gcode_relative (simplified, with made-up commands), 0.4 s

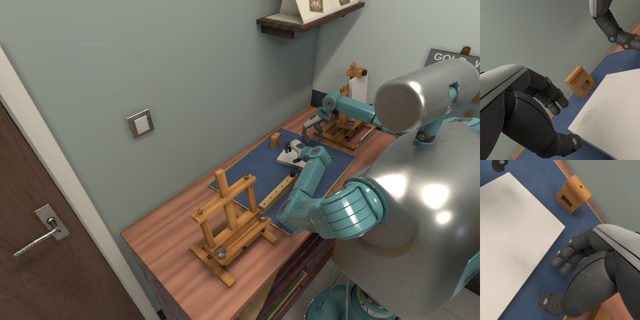R 620 -239 872, -23 -11 -97, 87 43 -26, 40, tips 15 19 125, 24 75 125, 7 74 126. L 582 -67 876, 47 -3 -88, -88 6 -47, 40, tips 15 -20 124, 24 -74 125, 6 -75 125. Base. Camera -163 634 1696, 67 -38 -64, -54 -84 -6

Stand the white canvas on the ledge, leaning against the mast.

T1 G91 G1 X-0.3 Y0.2 Z-5.7 A0.0 B0.0 C0.0 S40.0
T2 G91 G1 X0.5 Y-0.3 Z-5.2 A0.0 B0.0 C0.0 S39.9
